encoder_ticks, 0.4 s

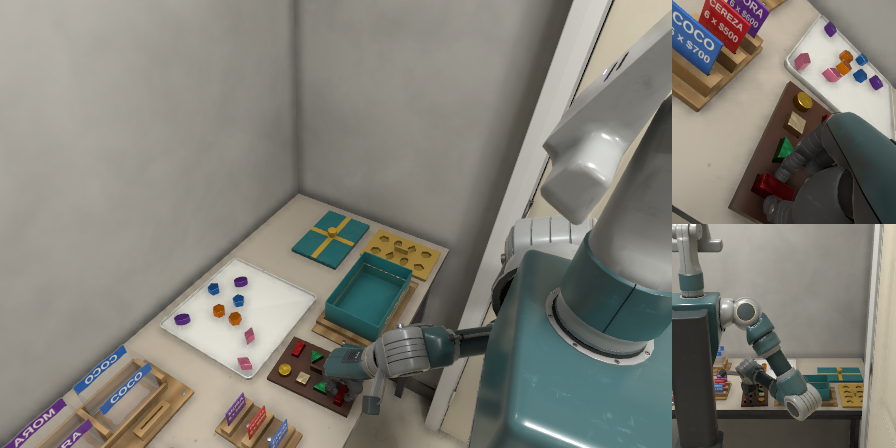R joints -26 32 -23 132 -10 -66 44, 312 -144 826, 0 0 -100, 100 -5 0, 5, tips 15 32 124, 16 60 126, 6 44 65, -10 42 59, -21 41 53. Torso joints 787. Base. Camera 170 287 1628, 29 -72 -63, -92 -40 4
1750,2411,1789,3553,1938,1291,2549,5,15,32,124,16,60,126,6,44,65,-10,42,59,-21,41,53,787,0,0,2048

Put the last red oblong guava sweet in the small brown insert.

1756,2414,1793,3563,1949,1278,2545,12,15,25,124,16,67,126,6,44,66,-10,41,59,-21,41,54,787,0,0,2048
